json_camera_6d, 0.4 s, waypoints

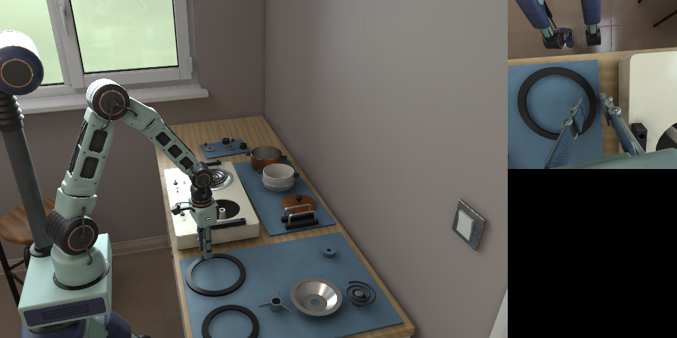R -159 262 1492, 0 87 49, -44 -44 78, 34. Base. Camera 1009, 0 -87 -49
{"arm": {"position": [-0.159, 0.262, 1.492], "rotation": [-0.899, 0.219, -0.378, -0.437, -0.442, 0.784], "gripper": 0.034}, "base": [0.000, 0.000, 0.000]}

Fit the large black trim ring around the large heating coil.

{"arm": {"position": [-0.158, 0.278, 1.501], "rotation": [-0.899, 0.220, -0.378, -0.437, -0.441, 0.784], "gripper": 0.034}, "base": [0.000, 0.000, 0.000]}
